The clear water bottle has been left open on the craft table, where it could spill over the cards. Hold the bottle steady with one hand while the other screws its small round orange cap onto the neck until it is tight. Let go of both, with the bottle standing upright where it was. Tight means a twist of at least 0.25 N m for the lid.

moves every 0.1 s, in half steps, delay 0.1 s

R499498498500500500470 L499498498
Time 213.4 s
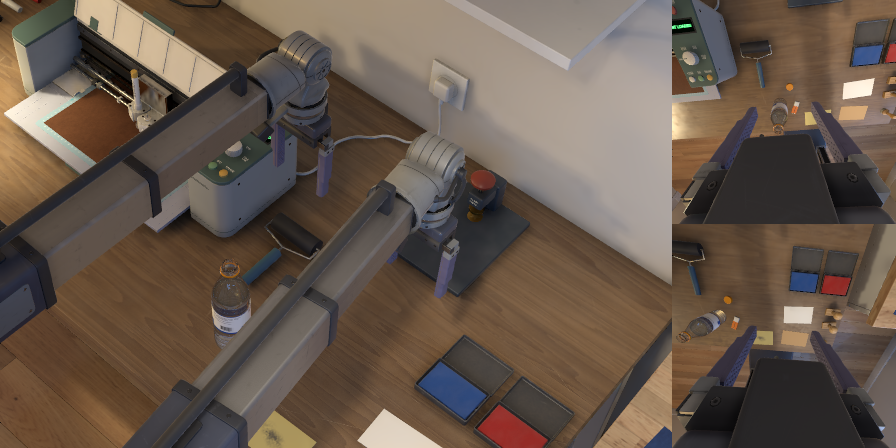C550 R545823496500600500575500433080e531760476 L503823543500600500575500434080e486760524

R501498502502496499500 L496498502502502499500
R503498507504492498500 L493498508503506497500
R506496517506484495500 L483496516507512492500
R508496527510474493500 L477496526511518490500
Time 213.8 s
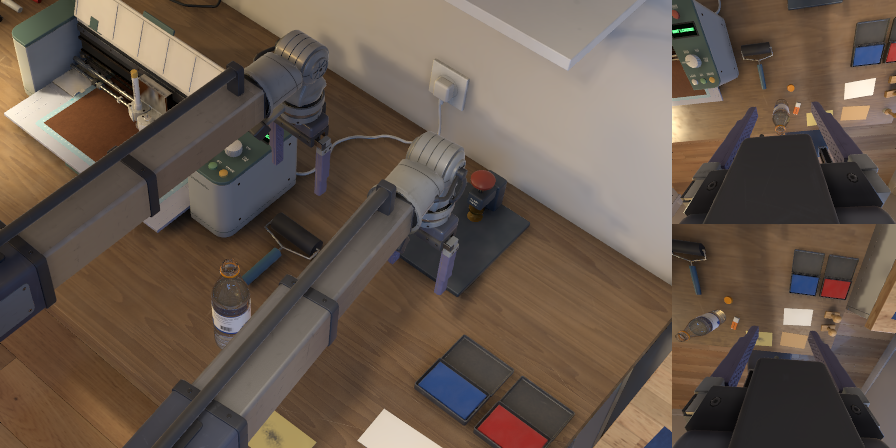C550 R546823498501600502578500438065e531760476 L501823545502600502572500431080e483760525

R508494541514464491500 L469494534515524484500
R506494552517456490500 L467490539516530482500
R499490564522448490500 L465486538518536476500
R490488573524444491500 L465482534518540472500
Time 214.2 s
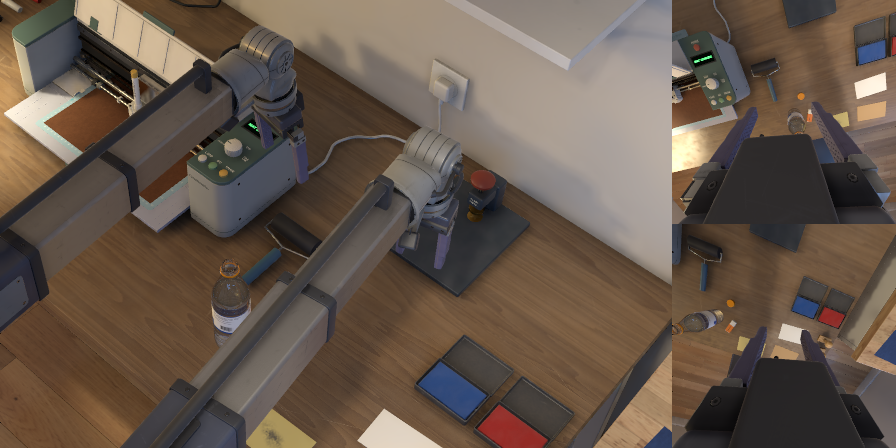C550 R547822509505599515593500464050e530760479 L495822553517598511556500417080e470760526

R474484578528438494500 L465476525518544467500
R459478583531434496500 L466468516517546466500
R441474578533432500500 L463462502514548463500
R427470571533428505500 L461456487513550461500
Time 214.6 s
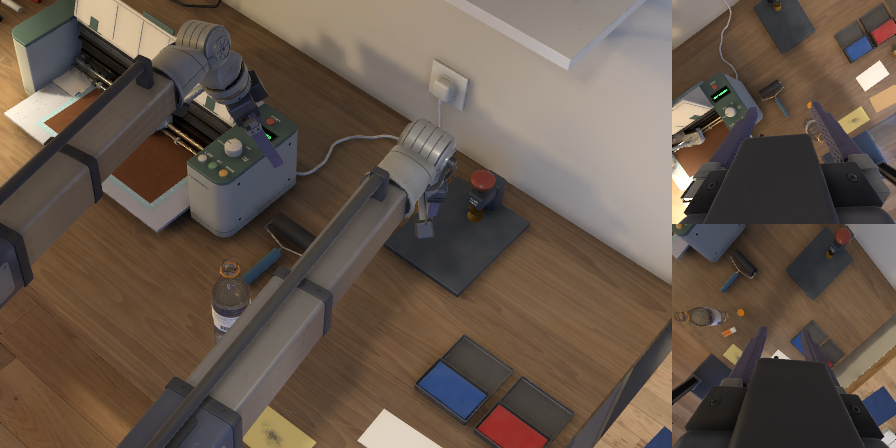C550 R540819525497593536600500509050e529760482 L488817557543590511527499404080e449760528

R412466558533428509500 L457450474508550459500
R404464544530428513500 L451446461503548459500
R400462526527432516500 L445444453499546461500
R399460511524436518500 L439442444498546463500
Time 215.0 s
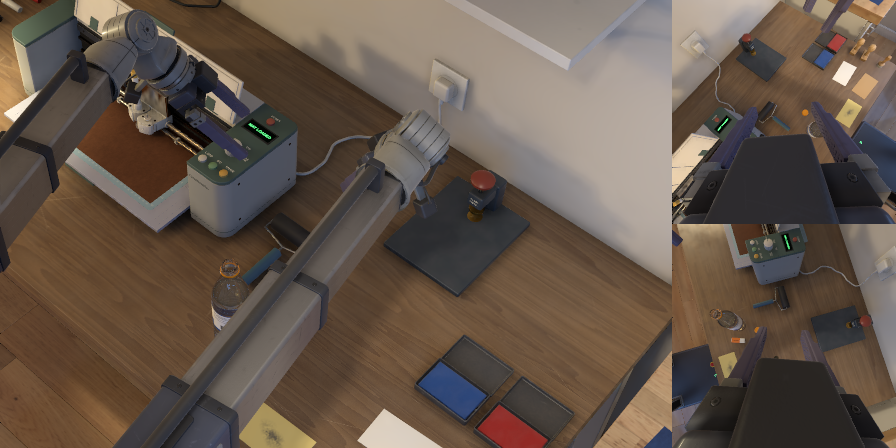C550 R521813536469583546583500556050e528760486 L478807550568573495493499400080e427760530

R405460495522440519500 L435442440496544467500
R413460483518444520500 L432444439494540468500
R427464476513452518500 L435448446492534473500
R442470474509460515500 L442456452493528479500
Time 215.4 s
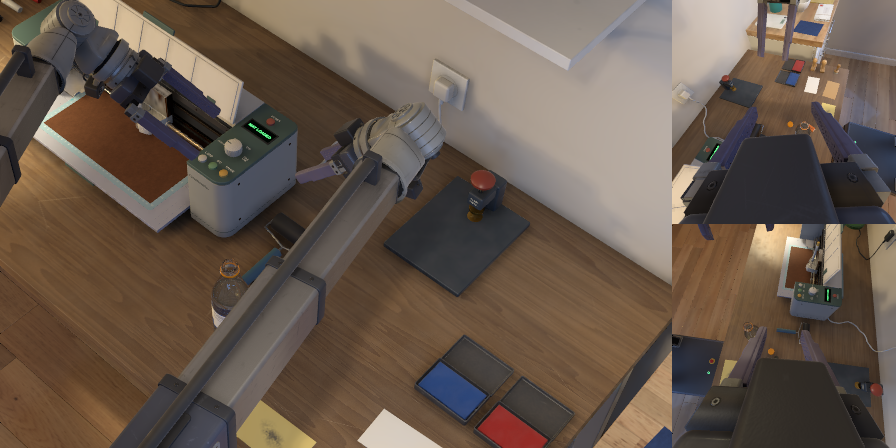C550 R504806534442572538555500583050e527760488 L465796539578556472466500406080e410760532

R456476476506470513500 L454466462493520485500
R471482480504480509500 L468476473495514489500
R485488487503488505500 L482486484497508495500
L492492493
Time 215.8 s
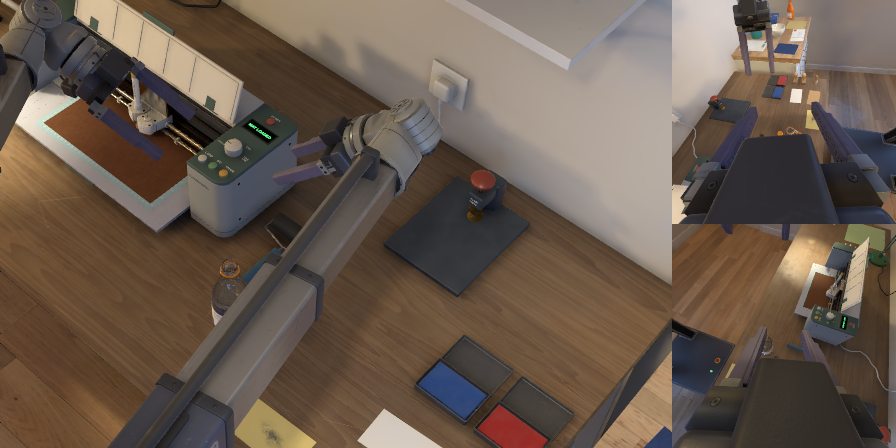C550 R497802530432567531541500591050e526760490 L457791534578549462456501410080e403760533

hold
hold
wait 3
L503496497
R500498496
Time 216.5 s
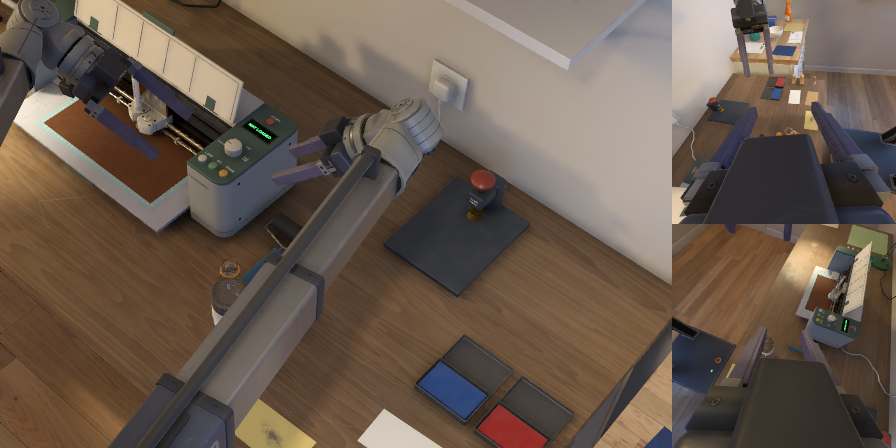C550 R497802530432566530540500592050e527760490 L457791533578548461455500411080e403760533

hold
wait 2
L499498498
R499500498 L499502498
R499508498e500510500 L501508497e501510502
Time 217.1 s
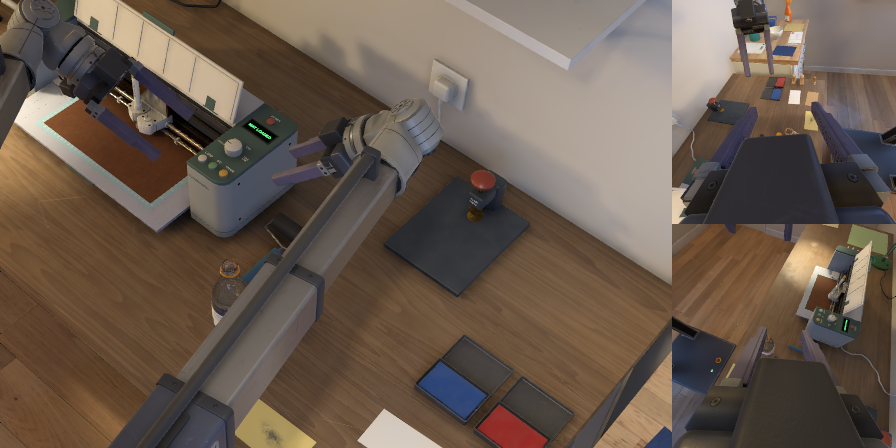C550 R497802530432566530540500592050e527760490 L457791533578549461455500411080e403760533

R499516498e500520500 L501516497e501520502
R502524499e502528499 L501522497e501528502
R502530499e502534499 L499530498e499534503
R501538497e500540500 L499538498e501540502
